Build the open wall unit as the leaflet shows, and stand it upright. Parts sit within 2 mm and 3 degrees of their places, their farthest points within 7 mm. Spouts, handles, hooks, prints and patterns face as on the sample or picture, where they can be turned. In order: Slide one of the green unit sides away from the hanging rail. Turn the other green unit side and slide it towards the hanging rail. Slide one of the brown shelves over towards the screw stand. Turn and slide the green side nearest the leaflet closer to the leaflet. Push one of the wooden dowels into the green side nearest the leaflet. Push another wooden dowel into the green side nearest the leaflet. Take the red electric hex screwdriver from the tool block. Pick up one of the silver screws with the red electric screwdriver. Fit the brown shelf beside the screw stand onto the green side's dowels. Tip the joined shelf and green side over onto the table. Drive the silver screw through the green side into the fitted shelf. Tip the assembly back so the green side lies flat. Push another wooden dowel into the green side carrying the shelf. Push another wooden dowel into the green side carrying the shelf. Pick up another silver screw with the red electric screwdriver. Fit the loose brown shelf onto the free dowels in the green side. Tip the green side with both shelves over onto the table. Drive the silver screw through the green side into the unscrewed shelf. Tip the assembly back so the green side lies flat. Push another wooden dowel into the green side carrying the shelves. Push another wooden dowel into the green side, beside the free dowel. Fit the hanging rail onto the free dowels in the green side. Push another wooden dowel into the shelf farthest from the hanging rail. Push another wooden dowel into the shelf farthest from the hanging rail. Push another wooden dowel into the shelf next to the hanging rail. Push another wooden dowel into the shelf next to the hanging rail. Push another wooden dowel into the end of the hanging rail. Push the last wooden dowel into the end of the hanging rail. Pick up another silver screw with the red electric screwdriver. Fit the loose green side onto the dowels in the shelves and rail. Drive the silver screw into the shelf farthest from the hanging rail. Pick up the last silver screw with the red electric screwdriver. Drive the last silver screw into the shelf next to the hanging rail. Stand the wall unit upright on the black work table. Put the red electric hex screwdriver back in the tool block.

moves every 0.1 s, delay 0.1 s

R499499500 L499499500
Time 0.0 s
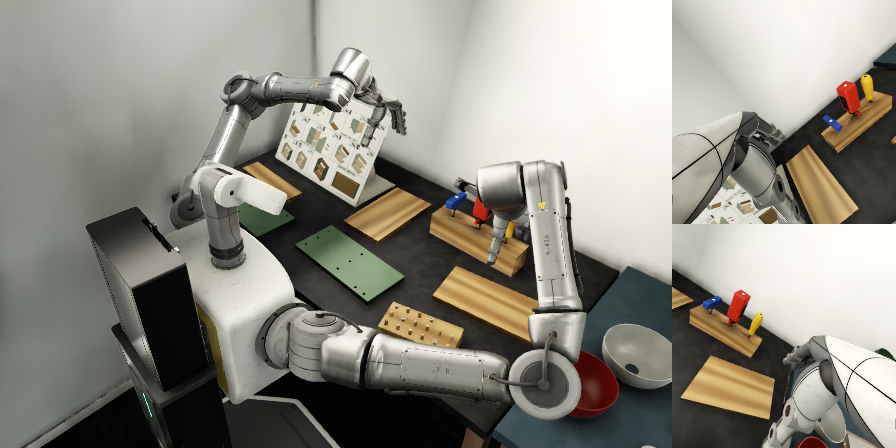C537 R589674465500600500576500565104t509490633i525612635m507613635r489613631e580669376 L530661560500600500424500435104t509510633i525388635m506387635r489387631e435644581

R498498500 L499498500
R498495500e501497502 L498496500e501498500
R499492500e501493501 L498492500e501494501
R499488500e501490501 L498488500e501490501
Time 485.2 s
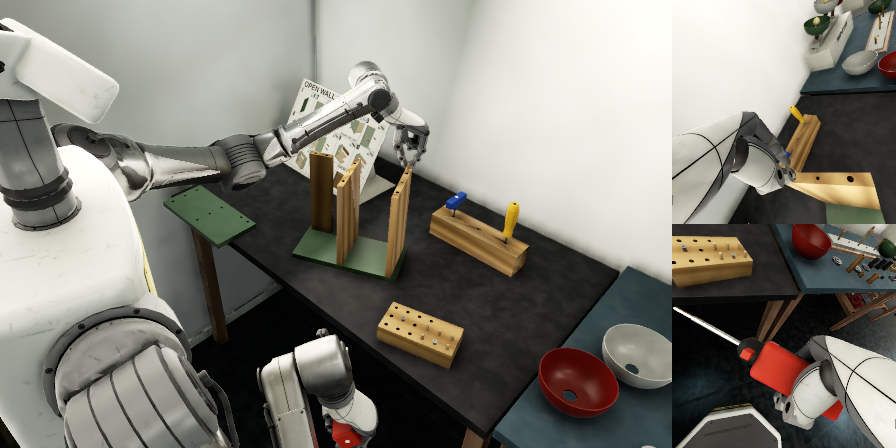C537 R501723387461592506592539494000t517540629i524557632m506549631r489558630e499687299 L543663533500600500402500483000t517459634i517439635m507453574r490455566e444642493

Rt494520493 L498498505
Rt494520493 Lt499497499m500500499r500500499
Rt494520493 Lt499497499
Rt494520493 Lt499497499
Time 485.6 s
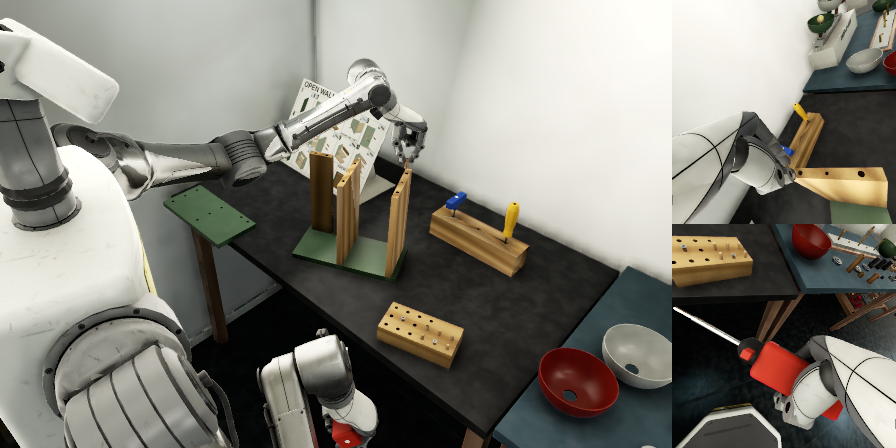C537 R501723387461592506592539494000t517540629i524557632m506549631r489558630e499687299 L542663536500600500402500482000t517459634i517439635m507452574r490455565e444641494

Rt494520493 Lt499496499
Rt494520493 Lt499496499
Rt494520493 Lt499496499
Rt494520493 L500499497t499496499
Rt494520493 Lt499497499
Rt494520493 Lt499497499
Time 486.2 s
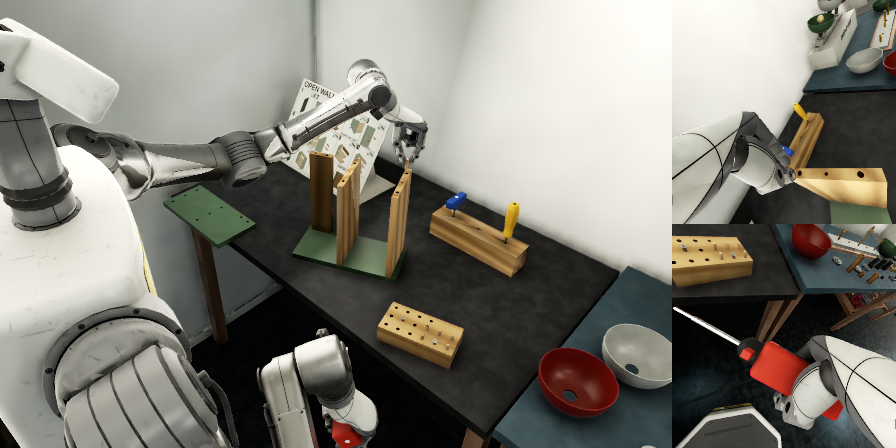C537 R501723387461592506592539494000t517540629i524557632m506549631r489558630e499687299 L542663536500600500402500482000t517459634i517439635m507452574r490455565e444641494

Rt494520493 Lt499496499
Rt494520493 Lt499496499
Rt494520493 L499498499500500499500t499496499
Rt494520493 L499500500499500498500t499496499
Rt494520493 L499501500497500498500t499496499
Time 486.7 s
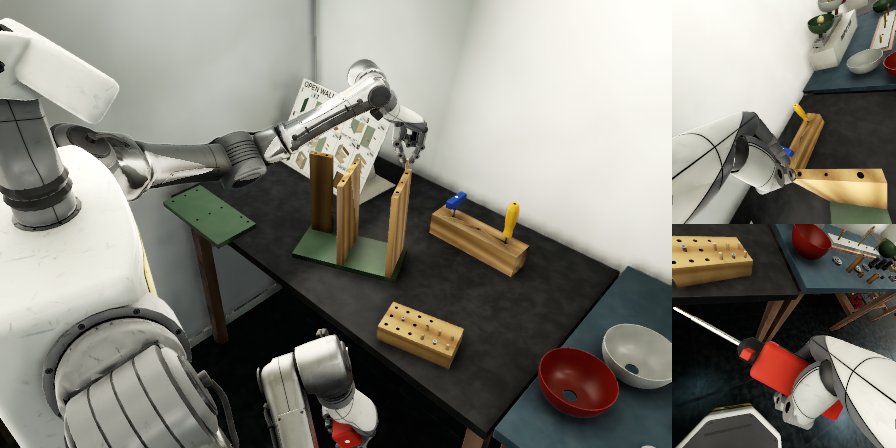C537 R501723387461592506592539494000t517540629i524557632m506549631r489558630e499687299 L542663536501600500402501482000t517459634i517439635m507452574r490455565e444641494

Rt494520493 L500502500497500498500t499496499
Rt494520493 L500502500497500497500t499496499
Rt494520493 L500501500t499497498
Rt494520493 L499500500498500499500t499496498
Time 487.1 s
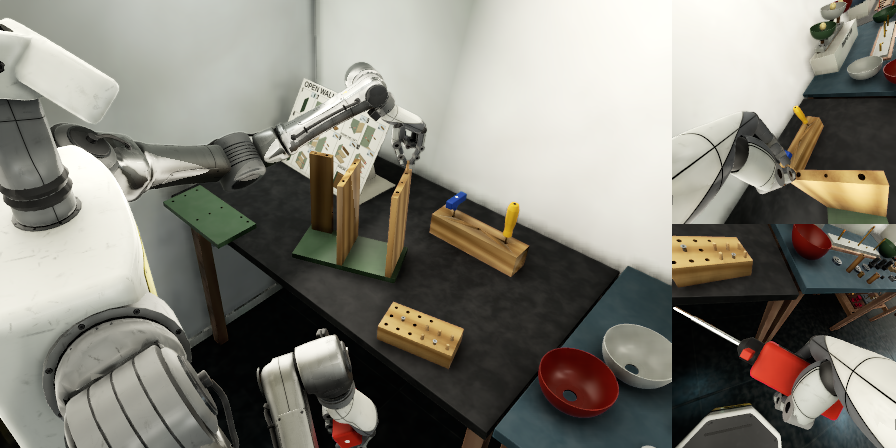C537 R501723387461592506592539494000t517540629i524557632m506549631r489558630e499687299 L543665536504600495402503482000t517459634i517439635m507452574r490455565e444642494

Rt494520493 L499499499499500499500t499496499
Rt494520493 Lt499496499
Rt494520493 Lt499496499
Rt494520493 Lt499497499
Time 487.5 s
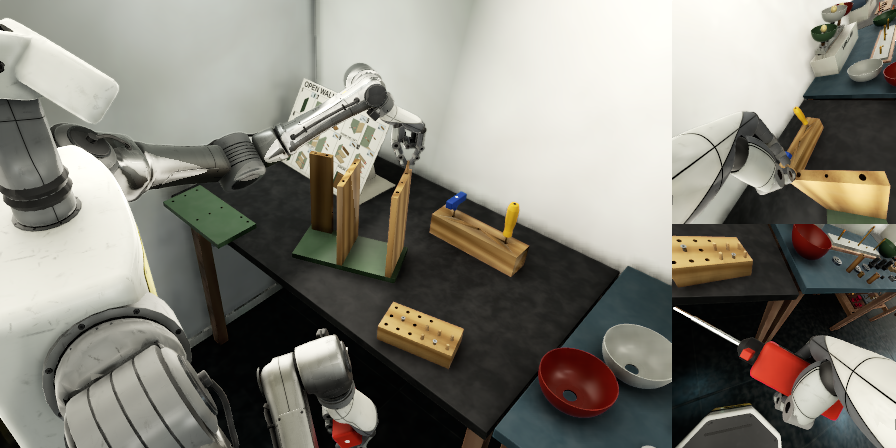C537 R501723387461592506592539494000t517540629i524557632m506549631r489558630e499687299 L543665536505600494402504482000t517459634i517439635m507452574r490455565e444642494

Rt494520493 Lt499497499
Rt494520493 L498499496501500498500t499497499
Rt494520493 L496500495502500496500t499496499
Rt494520493 L496501496502500497500t499496499
Rt494520493 L498500497t499496499
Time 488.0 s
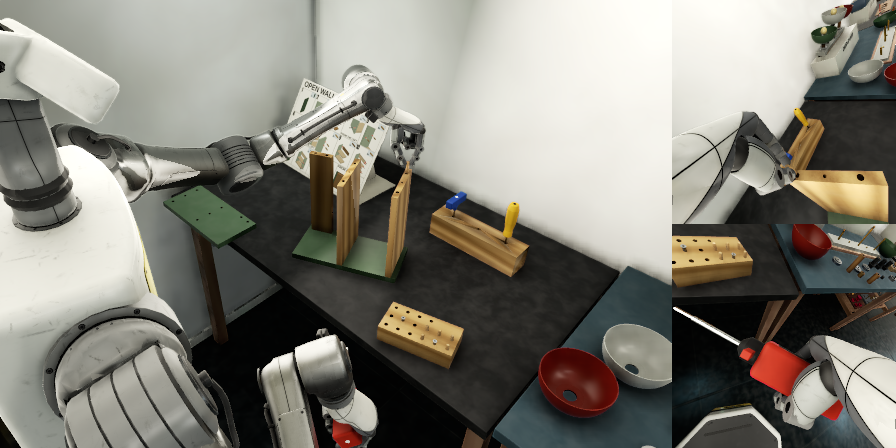C537 R501723387461592506592539494000t517540629i524557632m506549631r489558630e499687299 L542665535508600495402507482000t517460634i517439635m507452574r490455565e442645493

Rt494520493 L500502498500500499500t499496499
Rt494520493 L501503499t499496499
Rt494520493 L500503499t499496499
Rt494520493 L499502499t499497499
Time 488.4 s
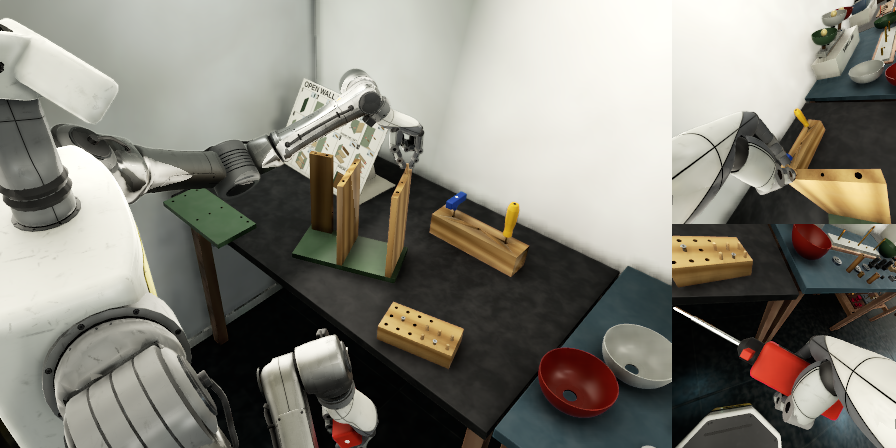C537 R501723387461592506592539494000t517540629i524557632m506549631r489558630e499687299 L543666535510599496402509482000t517459634i517439635m507452574r490455565e441646493

Rt494520493 L499501499t499496499
Rt494520493 Lt499496499
Rt494520493 Lt499497499
Rt494520493 Lt499496499
Rt494520493 Lt499497499
Rt494520493 Lt500499500i500501500
Rt494520493 Lt500501500i500499500
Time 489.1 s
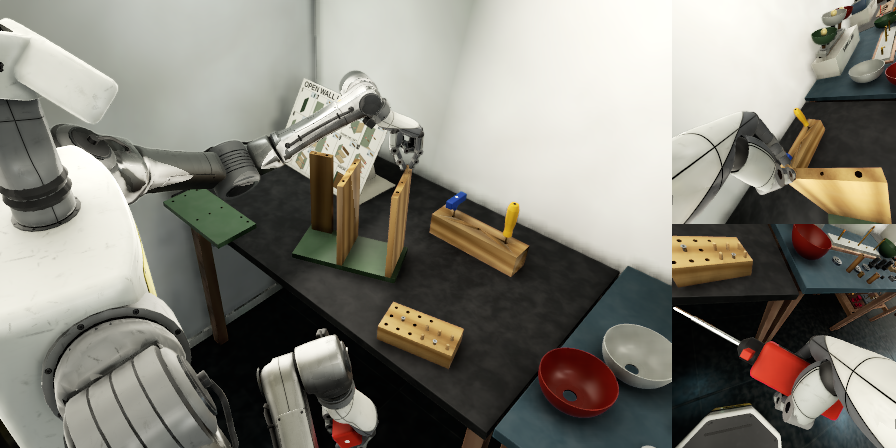C537 R501723387461592506592539494000t517540629i524557632m506549631r489558630e499687299 L543667535510599496402509482000t517461635i517438635m507452574r490455565e441646493

Rt494520493
Rt494520493 Lt500501500i500499500
Rt494520493 Lt500501500i500498500
Rt494520493 Lt499503500i499497500
Rt494520493
Rt494520493 Lt500503500m500500502r500501502
Rt494520493 Lr500501504
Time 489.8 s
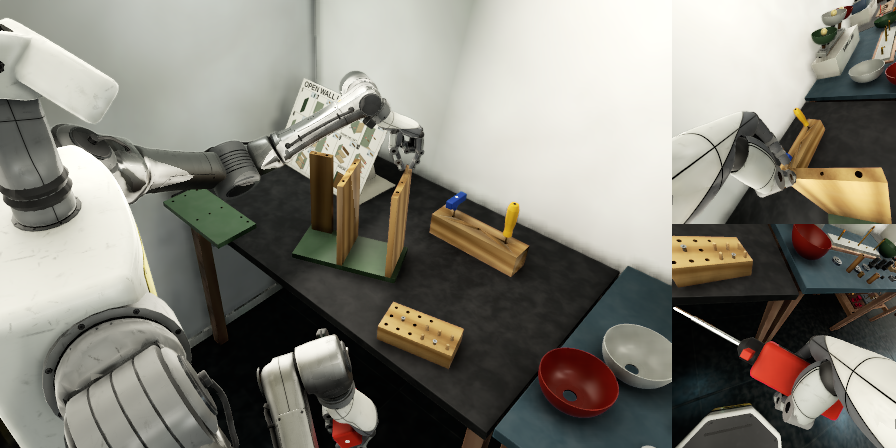C537 R501723387461592506592539494000t517540629i524557632m506549631r489558630e499687299 L543667535510599496402509482003t516463635i517436635m507452574r490455565e441647493

Rt494520493 L499497499i500499501m500500502r500501505
Rt494520493 L499490499m500500502
Rt494520493 L498485498501500501500i500499500m500500502
Rt494520493 L494486496503500505500m500500502r500500501
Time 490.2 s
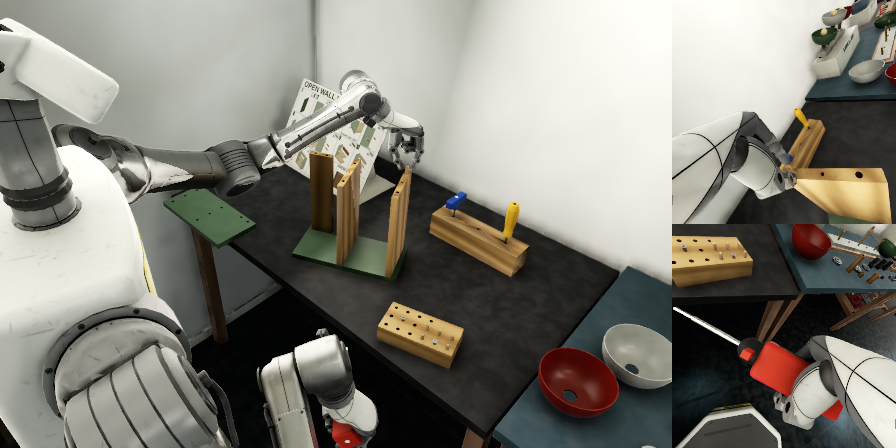C537 R501723388461592506592539494000t517540629i524557632m506549631r489558630e499687299 L543666535510599496402509482005t516465634i517434636m507453576r490457570e441646493

Rt494520493 L491492495503500508500m500500502
Rt494520493 L493496496502500507500m500500502
Rt494520493 L496499497502500504500
Rt494520493 Lm500500501
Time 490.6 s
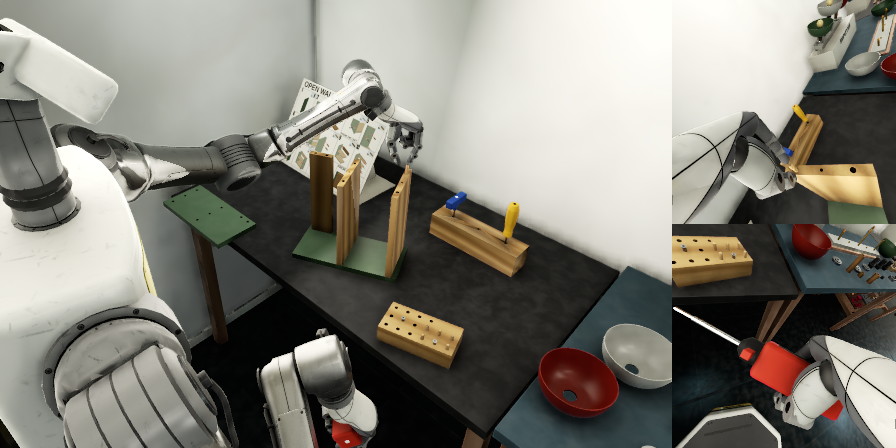C537 R501723387461592506592539494000t517540629i524557632m506549631r489558630e499687299 L540662534501600500402501482006t516465634i517434635m507453579r490457571e442643494

Rt494520493 L499499499
Rt494520493
Rt494520493
Rt494520493
Rt494520493 L498500498499499500500
Rt494520493 L497503498
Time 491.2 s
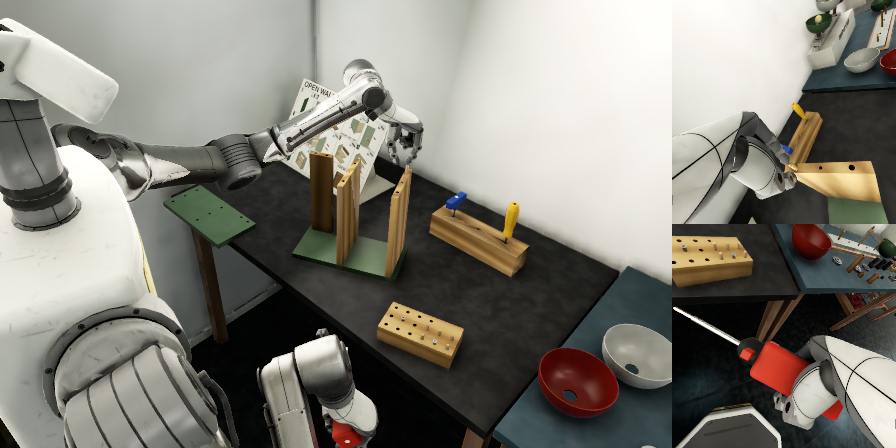C537 R501723387461592506592539494000t517540629i524557632m506549631r489558630e499687299 L539663534500600501402500482006t516465634i517434635m507453580r490457571e442643494

Rt494520493 L498507499
Rt494520493 L499509499
Rt494520493 L499512499
Rt494520493 L499513499
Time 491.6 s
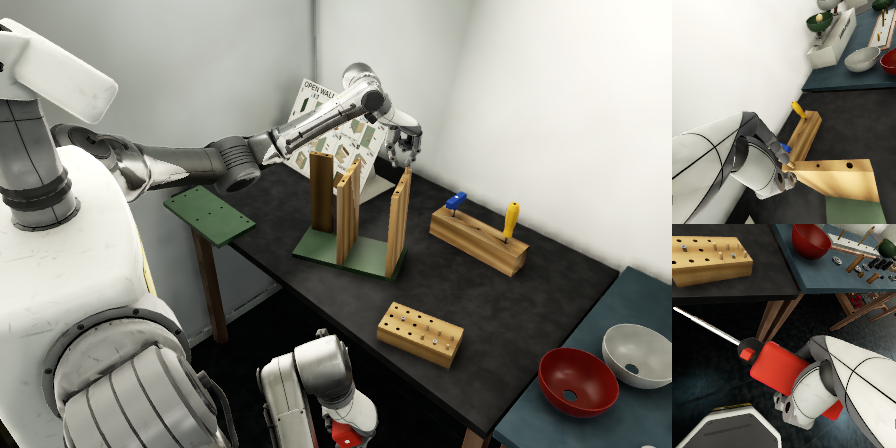C537 R501723387461592506592539494000t517540629i524557632m506549631r489558630e499687299 L539665534500600500402500481005t516465634i517434635m507453580r490457571e441644494

Rt494520493 L499514499
Rt494520493 L499515499
Rt494520493
Rt494520493
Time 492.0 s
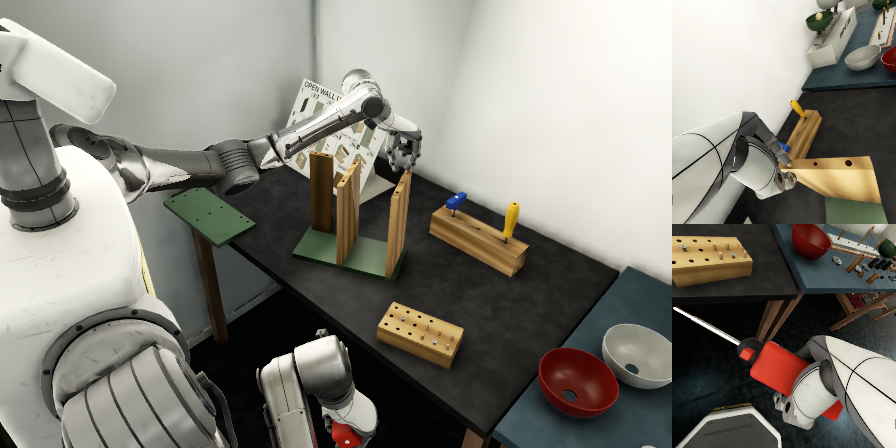C537 R501723387462592506592539494000t517540629i524557632m506549631r489558630e499687299 L539668534501600500402501481005t516465634i517435635m507453580r490457571e441646493

Rt494520493 L498512499i499498502
Rt494520493 Li499497502
Rt494520493
Rt494520493 L497511499
Rt494520493 L497503499i499495501
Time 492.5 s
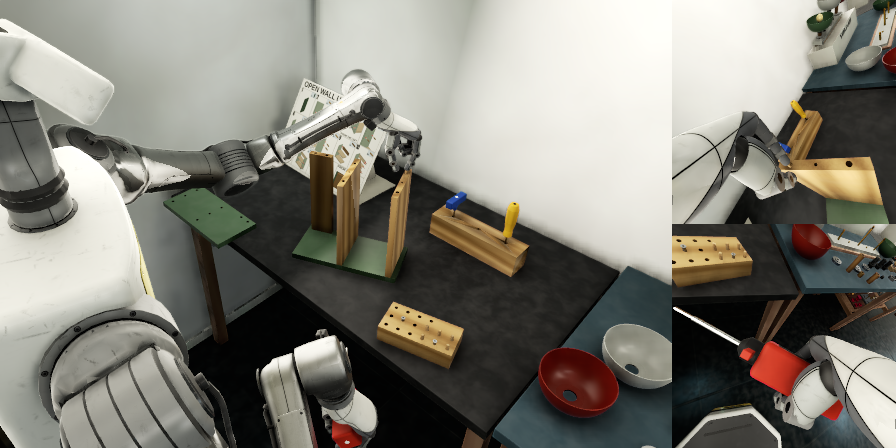C537 R501723387462592506592539494000t517540629i524557632m506549631r489558630e500687299 L540668534502600500402502481004t516465634i517436635m507453580r490457571e441646493

Rt494520493 L498494496
Rt494520493 L499486485
Rt494520493 L499481471500499501500i500499500
Rt494520493 L500489458i500502500
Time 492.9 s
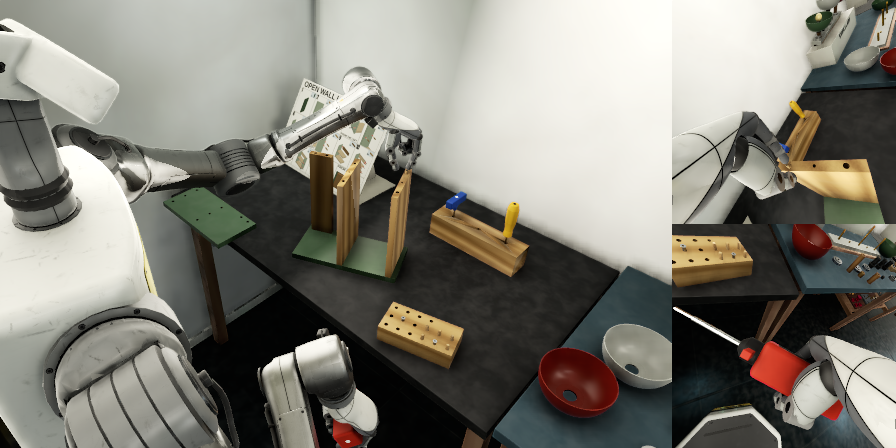C537 R501723388461592506592539494000t517540629i524557632m506549631r489558630e500687299 L539666532500600500402500481006t516465634i516432636m507452580r490457571e441646493

Rt494520493 L502499450500498500500i500502499
Rt494520493 L505508449500498500500
Rt494520493 L509513450500498500500
Rt494520493 L511518452
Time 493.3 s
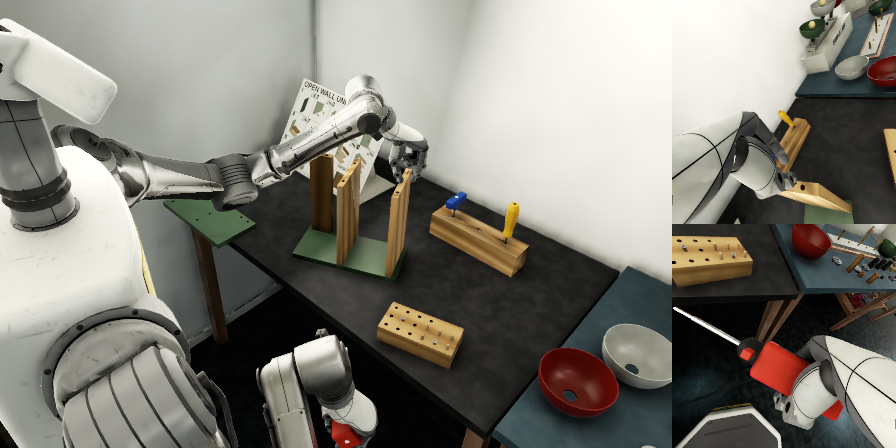C537 R501723387461592506592539494000t517540629i524557632m506549631r489558630e499687299 L541664512500600500402500478005t516465634i517434635m507453580r490457571e440654488

Rt494520493 L512521454499499501500
Rt494520493 L513524456499499501500
Rt494520493 L513526458500499500500
Rt494520493 L512529461500498500500
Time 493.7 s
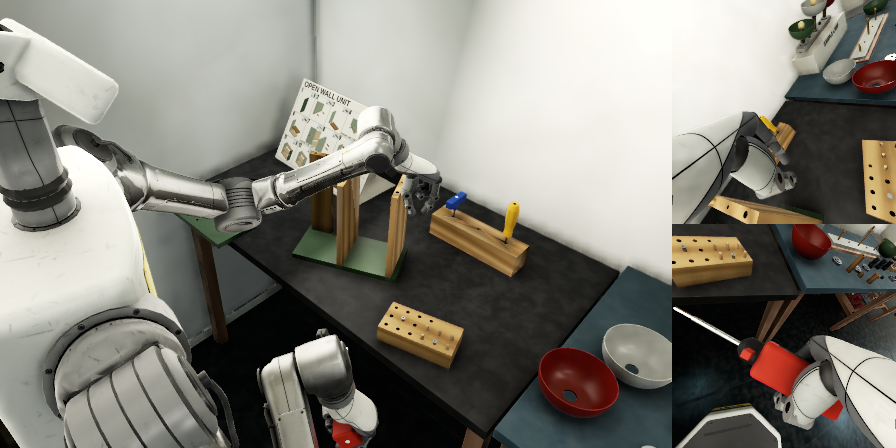C537 R501723387461592506592539494000t517540629i524557632m506549631r489558630e499687299 L547674492499600499403499476005t516465634i517434635m507452580r490457571e444662479

Rt494520493 L509533463
Rt494520493 L506536465500499499500
Rt494520493 L504538467500499499500
Rt494520493 L502540469500499500500
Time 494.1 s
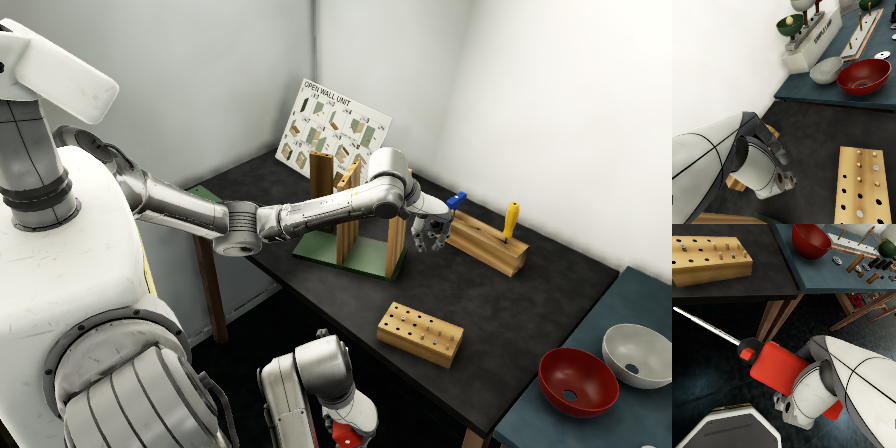C537 R501723387461592506592539494000t517540629i524557632m506549631r489558630e499687299 L552688476500600499404499474005t516465634i517434635m507452580r490457571e445669468

Rt494520493 L500541471500499500500
Rt494520493 L499539474500499499500e493513483
Rt494520493 L498535477500499499500e493507495
Rt494520493 L498527483500499500500e496504499
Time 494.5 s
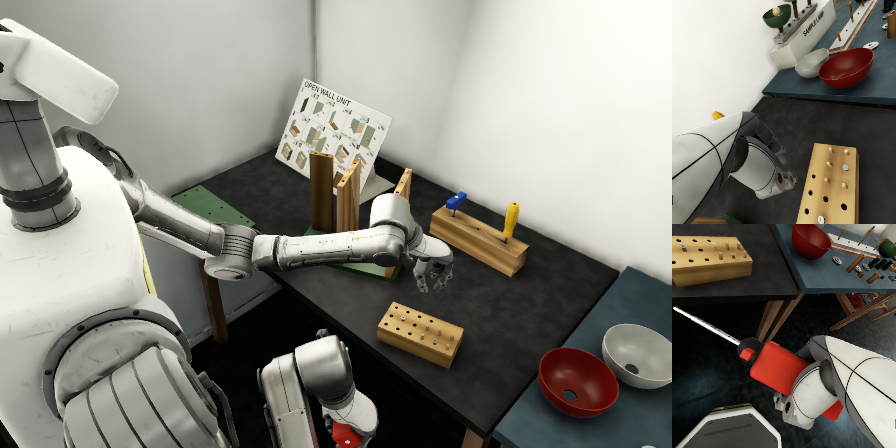C537 R501723387461592506592539494000t517540629i524557632m506549631r489558630e499687299 L553706463500600500404500472005t516465634i517434635m507452580r490457571e443677459

Rt494520493 L498520488e498503496
Rt494520493 L499513491e499501497
Rt494520493 L499508493e500499501
Rt494520493 L498506496e500498505
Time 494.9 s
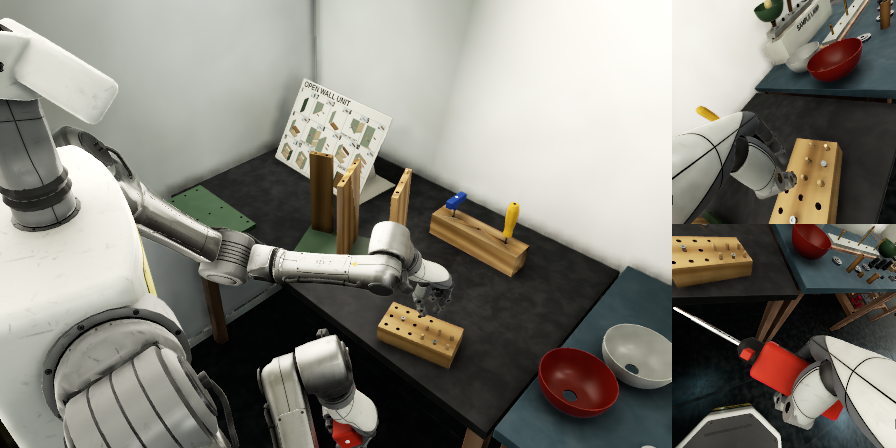C537 R501723387461592506592539494000t517540629i524557632m506549631r489558630e499687299 L553716457500600500404499471005t516465634i517434635m507452580r490457571e441678457

Rt494520493 L499504497e501497505
Rt494520493 Le501498503
Rt494520493 L499499500500499500500
Rt494520493
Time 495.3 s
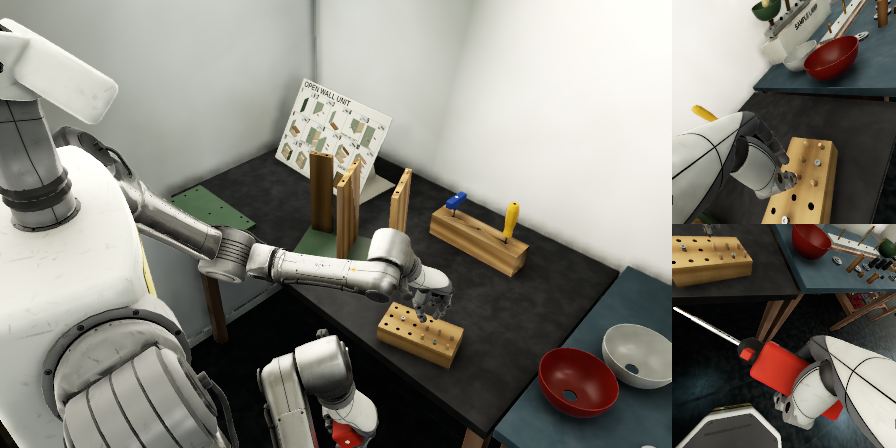C537 R501723387461592506592539494000t517540629i524557632m506549631r489558630e499687299 L553719456500600500404499471005t516465634i517434635m507452580r490457571e441678459

Rt494520493
Rt494520493
Rt494520493
Rt494520493 L499499501
Rt494520493
Rt494520493
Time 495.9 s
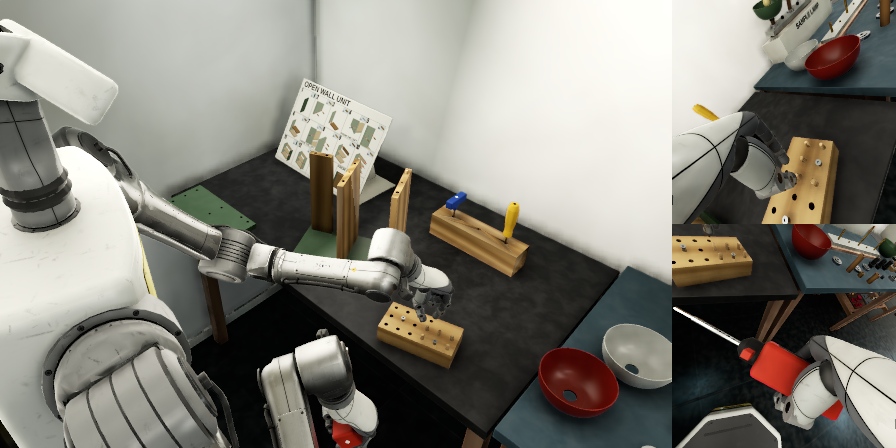C537 R501723387461592506592539494000t517540629i524557632m506549631r489558630e499687299 L553718456499600500404499470005t516465634i517434635m507452580r490457571e441678459

Rt494520493 L498499500
Rt494520493
Rt495520493
Rt495520493 L499504500
Rt495520493 L499512500
Rt495520493 L499515500
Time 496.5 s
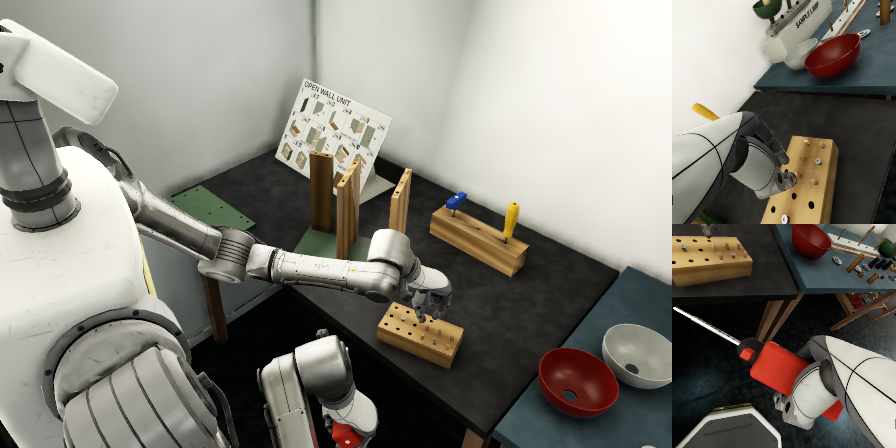C537 R501723387461592506592539494000t517540629i524557632m506549631r489558630e499687299 L552720456499600500404499470005t516465634i517434635m507452580r490457571e441678459

Rt495520493 L499513500
Rt495520493 L499509500
Rt495520493 L499506500
Rt495520493 L498504499
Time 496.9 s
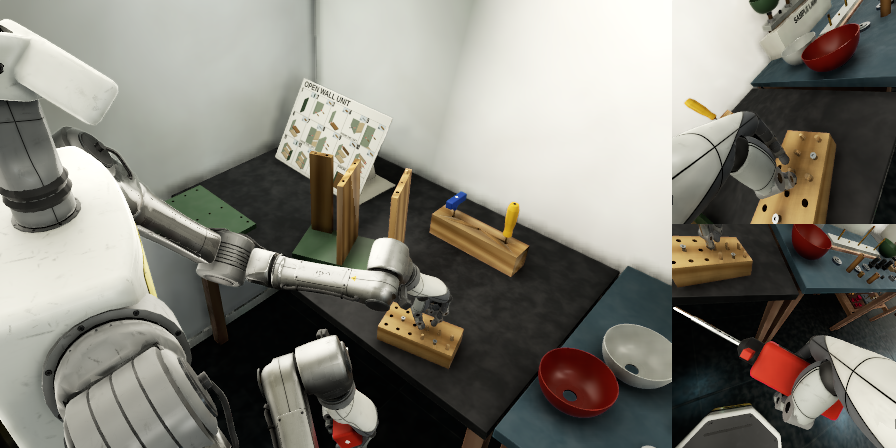C537 R501723387461592506592539494000t517540629i524557632m506549631r489558630e499687299 L552726457499600500404499470005t516465634i517434635m507452580r490457571e440679457

Rt495520493 L498503499
Rt495520493 L499502500
Rt495520493
Rt495520493
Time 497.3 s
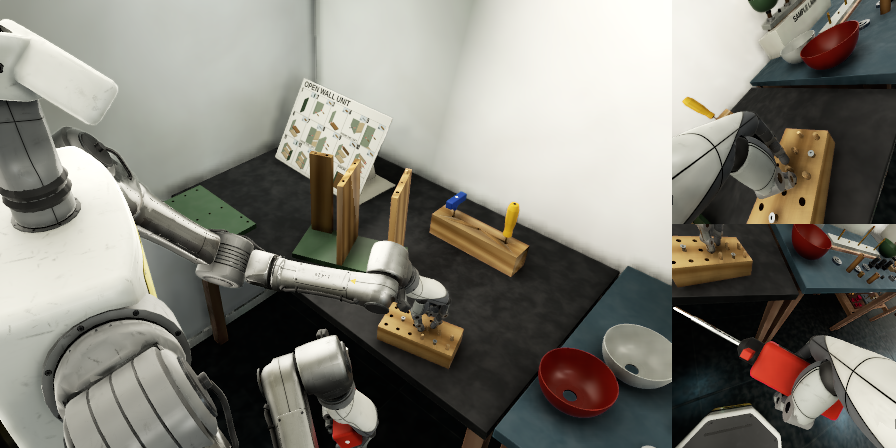C537 R501723387461592506592539494000t517540629i524557632m506549631r489558630e499687299 L552727456499600500404499470005t516465634i517434635m507452580r490457571e440679457

Rt495520493
Rt495520493 Lt500499500
Rt495520493 Lt500496500i500503500
Rt495520493 L499500500500501499500t501495500
Rt495520493 Li501504500
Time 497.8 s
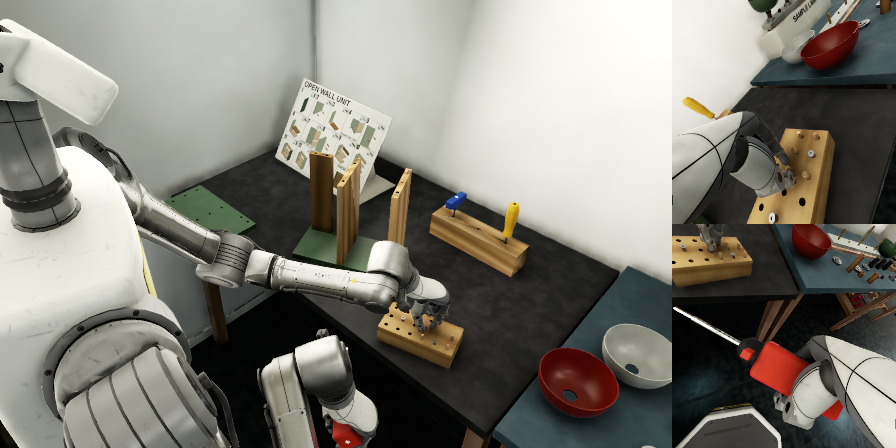C537 R501723387461592506592539494000t517540629i524557632m506549631r489558630e499687299 L552727456500600500404500471002t516463635i517436635m507453580r490457571e440679457

Rt495520493 Lt500496499i500503499
Rt495520493 Lt500495498i500504499m500500497r500499498
Rt495520493 Lr500500497
Rt495520493 L499500499t500496499m500500497r500500497
